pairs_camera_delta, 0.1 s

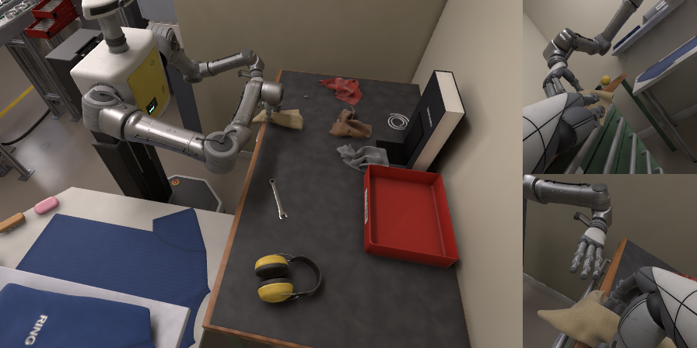R 38 -260 1330, -8 61 79, 25 -76 60, 46, tips 14 20 134, 24 82 135, 7 82 135, -11 80 131. L -32 -337 1517, 4 94 34, -5 -34 94, 38, tips 31 -105 101, 29 -152 108, 5 -166 110, -19 -156 105. Base. Camera 1820, -1 -62 -78

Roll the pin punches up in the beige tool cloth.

R: position x=+0 y=+1 z=+1 rotation rx=+0.0 ry=-0.1 rz=+0.0 grip=-15 thumb thumb_x=+1 thumb_y=+8 thumb_z=-1 index index_x=+1 index_y=-4 index_z=+0 middle middle_x=+0 middle_y=-1 middle_z=+1 ring ring_x=+0 ring_y=+0 ring_z=+1 | L: position x=+0 y=+5 z=+1 rotation rx=-1.1 ry=+0.1 rz=+0.2 thumb thumb_x=+0 thumb_y=+1 thumb_z=+0 index index_x=+0 index_y=-3 index_z=-4 middle middle_x=+0 middle_y=+1 middle_z=+1 | base forward=+0 left=+0 turn_left=+0.0
